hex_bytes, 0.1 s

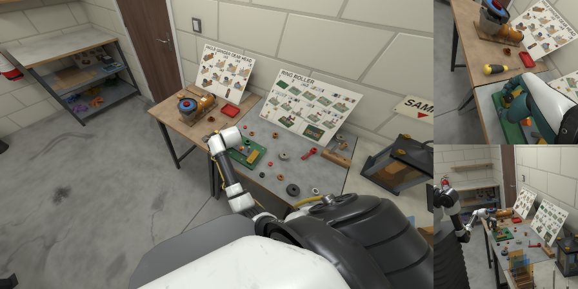R 33 647 493, -1 100 1, -7 -1 100, 36, tips 15 23 124, 23 69 125, 7 79 127, -10 40 66, -21 39 59. Base. Head -22 52. Camera 701, 0 79 61, 100 0 0

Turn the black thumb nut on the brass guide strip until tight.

7928137F9800800800ABB8008008008008008008057F17FB800800800800800800800800800800800
